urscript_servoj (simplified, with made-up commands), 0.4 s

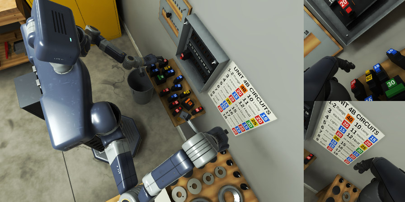R joints 89 93 -46 94 93 -97 7, 399 -438 1338, 0 0 -100, 100 0 0, 96, tips 15 -12 123, 24 105 124, 6 106 125, -10 40 66, -21 39 60. L joints 62 51 -119 108 -19 -60 85, 505 151 980, 42 0 -91, -91 -1 -42, 96, tips 15 12 123, 24 -105 124, 6 -107 125, -10 -40 66, -21 -39 60. Torso joints 716. Base. Camera 141 -443 1989, 20 34 -92, 90 -44 3
right: servoj([1.5515, 1.6311, -0.7942, 1.6413, 1.6181, -1.6983, 0.1286])
right: rq_move(0)
right: set_thumb([0.015, -0.012, 0.123])
right: set_index([0.024, 0.105, 0.124])
right: set_middle([0.006, 0.106, 0.125])
right: set_ring([-0.010, 0.040, 0.066])
right: set_little([-0.021, 0.039, 0.060])
left: servoj([1.0812, 0.8962, -2.0708, 1.8829, -0.3264, -1.0462, 1.4795])
left: rq_move(0)
left: set_thumb([0.015, 0.012, 0.123])
left: set_index([0.024, -0.105, 0.124])
left: set_middle([0.006, -0.107, 0.125])
left: set_ring([-0.010, -0.040, 0.066])
left: set_little([-0.021, -0.039, 0.060])
set_torso([0.716])
set_base([0.000, 0.000, 0.0000])

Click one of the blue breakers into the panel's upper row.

right: servoj([1.5521, 1.6301, -0.7945, 1.6428, 1.6177, -1.6979, 0.1286])
right: set_index([0.023, 0.106, 0.124])
left: servoj([1.0753, 0.9387, -2.0541, 1.8779, -0.1842, -1.0260, 1.4188])
left: set_thumb([0.015, 0.012, 0.124])
